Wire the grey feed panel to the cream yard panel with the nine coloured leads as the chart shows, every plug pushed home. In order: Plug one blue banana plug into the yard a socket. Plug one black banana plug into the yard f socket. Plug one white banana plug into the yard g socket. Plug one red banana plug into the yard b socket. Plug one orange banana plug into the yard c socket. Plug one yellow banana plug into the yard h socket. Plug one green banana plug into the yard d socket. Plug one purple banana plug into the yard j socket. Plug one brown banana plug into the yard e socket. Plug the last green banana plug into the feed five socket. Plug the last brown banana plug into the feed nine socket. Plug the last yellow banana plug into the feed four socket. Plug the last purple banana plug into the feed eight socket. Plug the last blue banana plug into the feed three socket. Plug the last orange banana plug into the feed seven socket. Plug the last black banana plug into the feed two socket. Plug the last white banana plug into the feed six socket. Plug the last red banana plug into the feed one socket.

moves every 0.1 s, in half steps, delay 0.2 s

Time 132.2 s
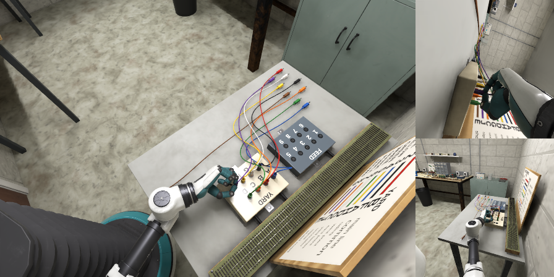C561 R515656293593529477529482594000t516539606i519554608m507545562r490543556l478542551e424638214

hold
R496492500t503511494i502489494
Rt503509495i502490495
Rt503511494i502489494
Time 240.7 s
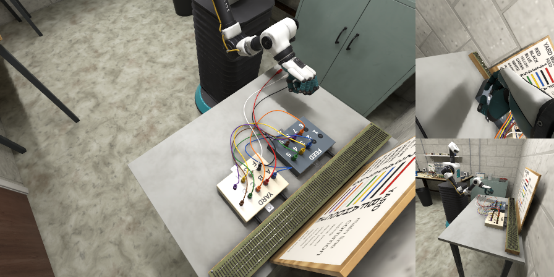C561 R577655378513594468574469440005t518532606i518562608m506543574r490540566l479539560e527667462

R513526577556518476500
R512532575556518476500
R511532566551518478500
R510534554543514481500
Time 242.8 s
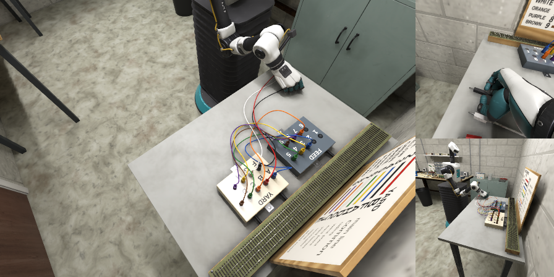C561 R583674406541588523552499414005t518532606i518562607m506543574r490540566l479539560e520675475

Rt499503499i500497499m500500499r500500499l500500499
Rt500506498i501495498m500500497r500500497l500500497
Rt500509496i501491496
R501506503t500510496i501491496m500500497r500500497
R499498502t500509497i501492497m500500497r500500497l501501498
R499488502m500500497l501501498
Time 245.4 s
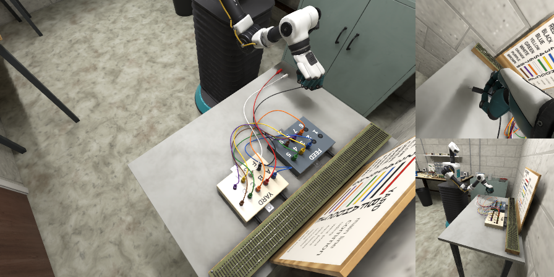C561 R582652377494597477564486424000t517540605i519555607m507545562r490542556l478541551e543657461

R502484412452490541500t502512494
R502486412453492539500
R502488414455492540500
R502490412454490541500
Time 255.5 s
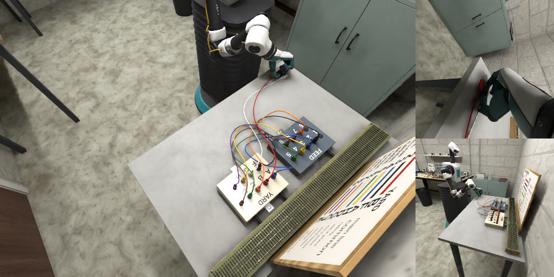C561 R571672416529587460581500559006t517532606i518562608m507544574r490540566l479539559e506676471

R512498488
R513498486i499500501
R513498486
R511498489
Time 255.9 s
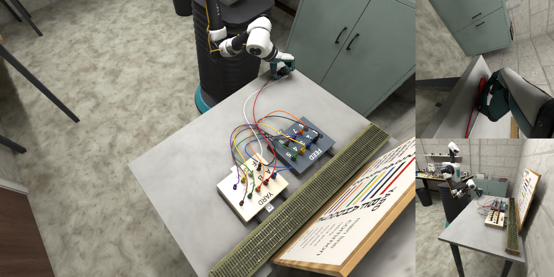C561 R573673414529587460581500559005t517532606i518561607m507544574r490540566l479539559e508676469

R509498493
R506498496i499500501
R501490503i499501502
R498482506500502500500
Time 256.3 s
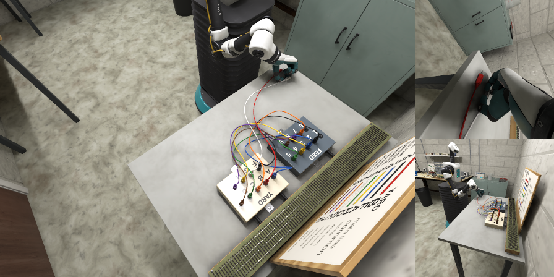C561 R575673411529587460581500559005t517532606i518561607m507544574r490540566l479539559e510675468

R498476506507510499500
R499474502515520495500i500500499
R500474500525534493500
R501474498531544494500
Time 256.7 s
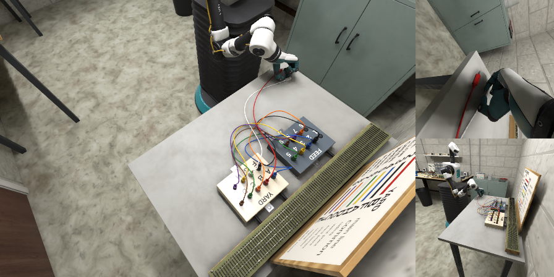C561 R575671412528588461583498555005t517532606i518562609m507544574r490540566l479539559e509674467

R499478497535550493500
R499482497538552492500
R499486497538552492500
R500488496538552492500
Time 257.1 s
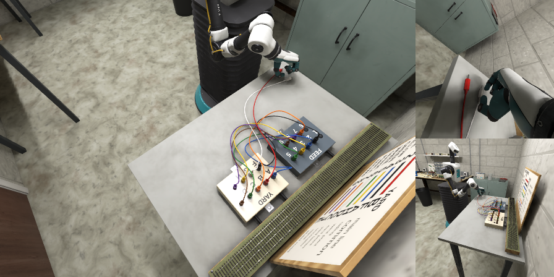C561 R574667411523593471594486531005t517532606i518562608m507544574r490540566l479539559e509674466

R500492496538552492500
R499496493538552492500
R498500495536552491500
R498504495538552492500
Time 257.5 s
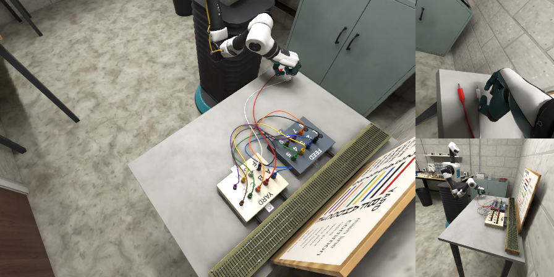C561 R574665410521597491597478487005t517532606i518562608m507544574r490540566l479539559e508674467

R497506497538552492500
R500506496538552492500
R499506497535552493500
R500506500535550493500
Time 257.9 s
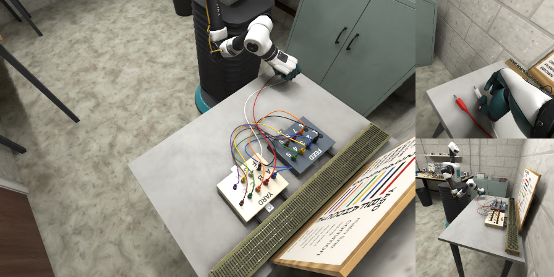C561 R574667410527596509584481449005t517532606i518562608m507544574r490540566l479539559e508675469

R499506502533546494500
R499506502528540495500
R499504502521530496500
R499502502516522498500
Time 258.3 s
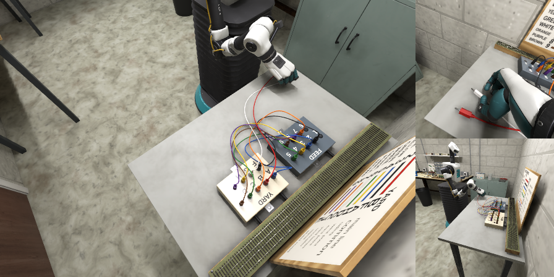C561 R574668410536591521562493422005t517532606i518562608m507544574r490540566l479539559e511676473

hold
R501498503503504499500
R501496503
hold
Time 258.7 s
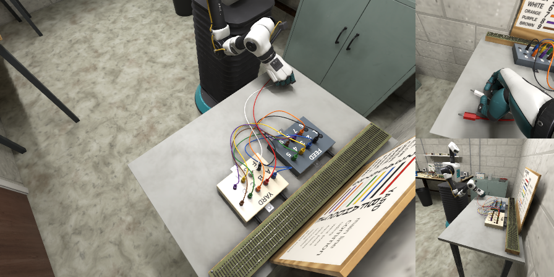C561 R574669410540588524551500414005t517532606i518562608m507544574r490540566l479539559e512677474

hold
R499508502499508502500
R498518504499514502500
R498526504499514502500
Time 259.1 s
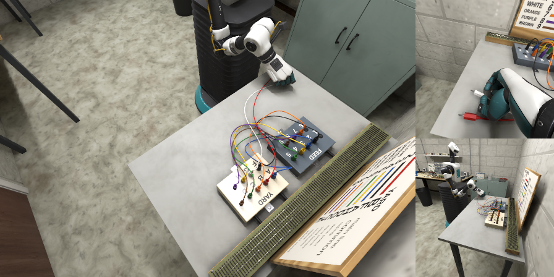C561 R574669409541588523550500413005t517532606i518562608m507544574r490540566l479539559e512677475

R498522504500510500500
R499518502500506500500
R499514502
hold
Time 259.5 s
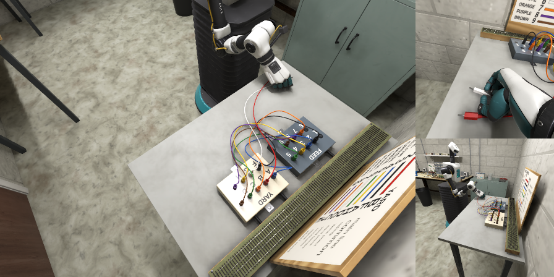C561 R574674409543588520543500410005t518532606i518561608m507544574r490540566l479539559e513678480

Rt500500501
R501510503
hold
Rt499500501
Rt499504501i500496501
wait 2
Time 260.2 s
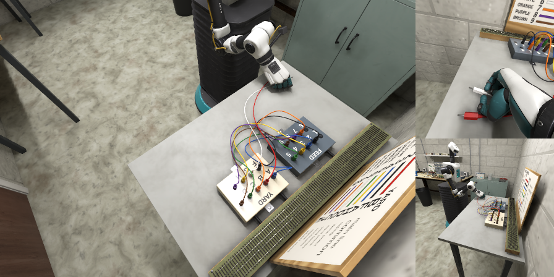C561 R573674409543588520543499410004t518533606i518561607m507544574r490540566l479539559e513678480

Rt499503501i500496501
R500510504i501496501
Rt499497500i501496500
Rt499499499i500499499
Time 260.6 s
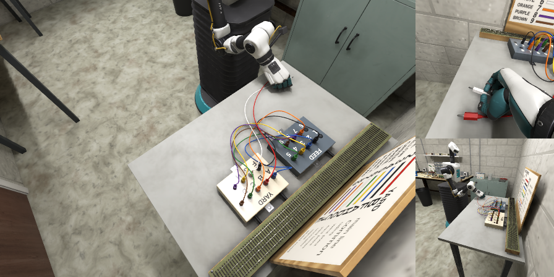C561 R573674409543588519543499410000t519536606i519557608m507544574r490540566l479539559e513678480

Rt499504497i500495497m500500498r500500498l500500499
Rt500510495i501492495m500500497r500500497l500500497
Rt500511495i502491495m500500497l501500497
R500504504i502491496m500500497r500500497
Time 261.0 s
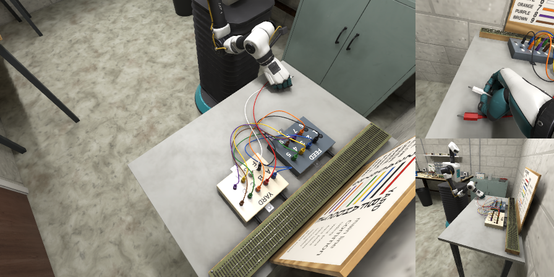C561 R573675409543588520543500410000t519537605i519554606m507544572r490540564l479539558e513678480

R501496503m500500497r500500497l501501498
R501486503t499510495i500491496m500500497l500500498
R501472503i498491495m500500497r500500497l500500498
R501458503t501507498i497495498m500500497l500500498
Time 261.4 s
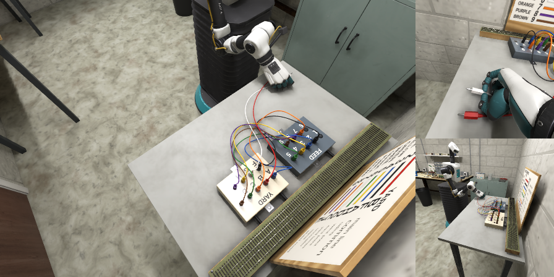C561 R573674409542588520543500410000t517538604i524552606m507544568r490540561l479540555e513678480

R501448503t502503499i497497499m500500497r500501497l500501498
R501456503t502504499m500500497l500501498
R501474503i500495498r500501498
Rm500501498r500501498l500501499
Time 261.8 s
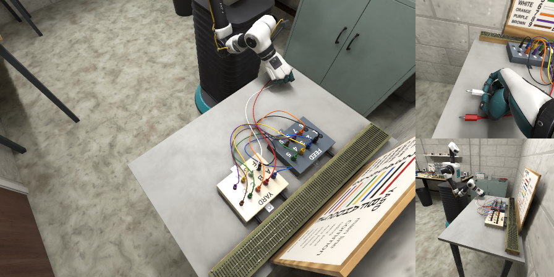C561 R573666409542588520543500410000t517538605i520553607m507544565r490541558l479540553e516676476

hold
hold
Ri500495497r499502499l500501499
hold
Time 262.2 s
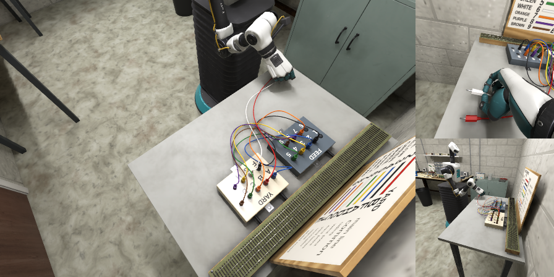C561 R573665409542588520543500410000t517537606i520553608m507545563r490541556l478541552e517676476

hold
R501498503
hold
hold
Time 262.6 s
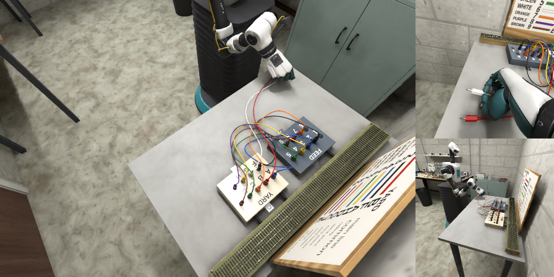C561 R573665409542588520543500410000t517537606i520553608m507545563r489543556l478542551e517676476

R502482496489496506500
R502468486477490514500
R506454466463484521500
R508452449453480528500
R510454435446478531500
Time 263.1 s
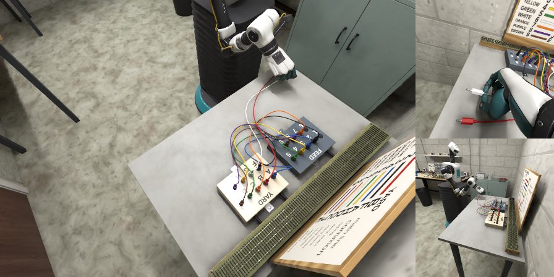C561 R574661406534593510548492413000t517537606i520553608m507545563r489543556l478542551e523674474

R510460430445478533500t502507497i501494496
R509466428446478531500t502508496i501493496
R508468425446478531500t502510495i501491495
R508472423443476532500t502511495i501490494
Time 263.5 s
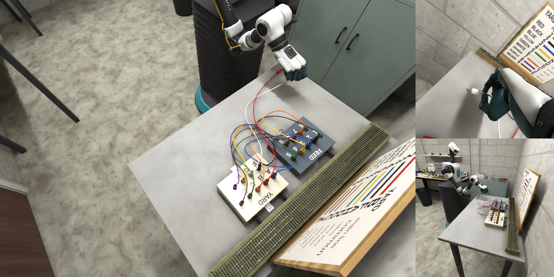C561 R575654391514597479564475427000t517538606i520553607m507545563r489543556l478542551e531668469

R508476423443476532500t502512494i501489493
R510480424443476532500
R508482423444478531500t503512493
R508484423444478531500
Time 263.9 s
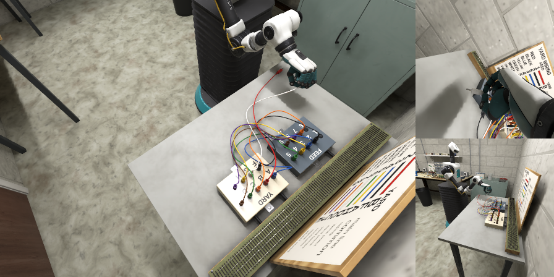C561 R576649374500584446581468450000t516538606i520552607m507545563r489543556l478542551e531666464

R508486423444476531500
R508490423446476531500
R508494423446478531500
R508498430450480527500
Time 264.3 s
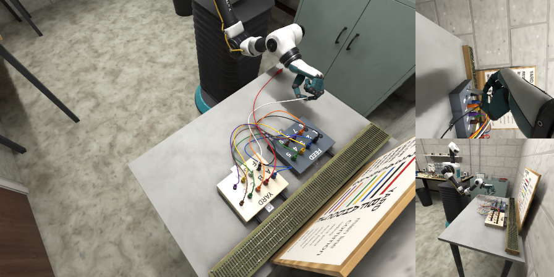C561 R577646357495559419593473475000t517538606i520552607m507545563r489543556l478542551e528665460

R505502441458482523500
R503506456469486517500
R502510468477490512500
R501514483t502509496i501492496
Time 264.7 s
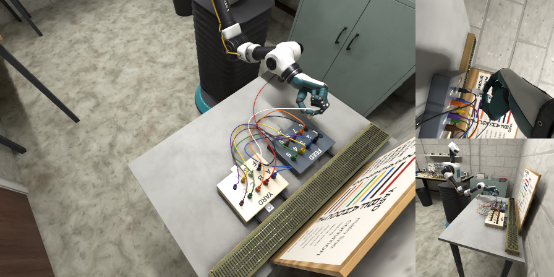C561 R579646344498533406599485493000t517538606i520552607m507545563r489543556l478542551e524663455

R500514496495498502500t502505498i501495498
R501510503
R501504503t502506497
R501500503i500494496
